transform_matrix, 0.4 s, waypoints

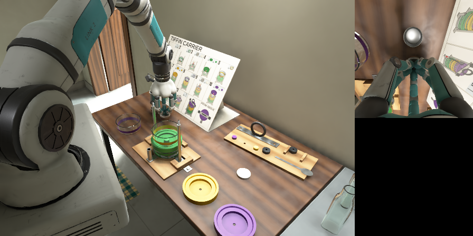R 469 461 798, 0 1 -100, 78 -62 -1, 9, tips 0 -13 144, 12 -4 144, 7 10 144, -8 10 144, -12 -4 144. Base. Camera 133 -368 1384, 35 74 -57, 89 -45 -3
matrix: 0.623 0.782 -0.001 0.469 0.782 -0.623 0.010 0.461 0.008 -0.007 -1.000 0.798; gripper: 0.009; thumb: 0.000 -0.013 0.144; index: 0.012 -0.004 0.144; middle: 0.007 0.010 0.144; ring: -0.008 0.010 0.144; little: -0.012 -0.004 0.144
base: 0.000 0.000 0.000

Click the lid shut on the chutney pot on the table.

matrix: 0.624 0.781 -0.004 0.467 0.781 -0.624 0.005 0.460 0.002 -0.006 -1.000 0.782; gripper: 0.037; thumb: 0.000 -0.027 0.151; index: 0.026 -0.008 0.150; middle: 0.016 0.022 0.151; ring: -0.015 0.023 0.151; little: -0.025 -0.008 0.151
